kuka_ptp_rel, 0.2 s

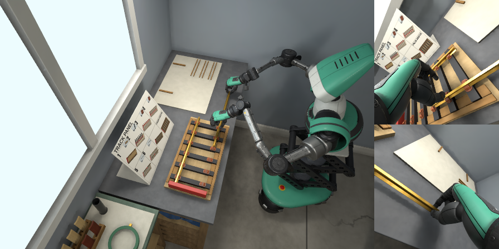R joints 97 41 -79 103 48 -78 58, 626 -114 854, 7 -7 -100, 100 5 6, 0, tips 15 40 124, 16 56 125, 6 45 63, -10 43 56, -22 42 51. L joints 91 49 -62 104 46 -90 44, 628 227 911, 5 21 -98, -100 -4 -6, 19, tips 15 -23 125, 15 -71 125, 6 -43 73, -10 -41 64, -22 -40 57. Torso joints 136. Base. Camera 503 1081 2046, 20 -57 -80, -94 -33 0

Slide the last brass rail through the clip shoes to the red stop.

R: PTP_REL {A1 -0.44, A2 -2.75, A3 0.29, A4 -0.87, A5 -0.70, A6 -0.47, A7 1.95}
R: GRIP(0.4)
L: PTP_REL {A1 -0.44, A2 4.35, A3 2.53, A4 -2.04, A5 2.94, A6 2.47, A7 -5.54}
L: GRIP(18.5)
L: SET_little({little_x 0.7, little_y 0.1, little_z 1.5})
